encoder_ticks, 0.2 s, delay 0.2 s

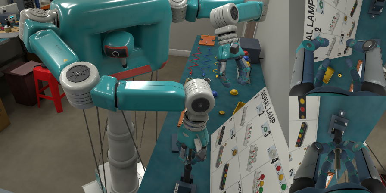R joints 76 10 -63 56 -109 90 41, 522 -9 966, 0 0 -100, -96 -28 1, 11, tips 0 -12 123, 13 0 122, 0 12 123, -12 0 123. L joints 67 69 -55 133 -112 85 -5, 432 235 1106, 46 -6 -88, 10 -99 12, 50, tips 0 31 123, 32 0 124, 0 -32 123, -32 0 123. Torso joints 535. Base. Camera 871 -360 1489, -73 42 -54, 51 86 -1
2916,2165,1331,2684,811,3076,2513,11,0,-12,123,13,0,122,0,12,123,-12,0,123,2811,2837,1427,3557,778,3019,1987,50,0,31,123,32,0,124,0,-32,123,-32,0,123,535,0,0,2048

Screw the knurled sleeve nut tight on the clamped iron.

2893,2148,1386,2676,758,3107,3083,0,0,4,114,-7,0,110,0,-10,110,10,0,110,2811,2837,1427,3557,778,3018,1988,49,0,31,123,32,0,123,0,-32,123,-32,0,123,535,0,0,2048
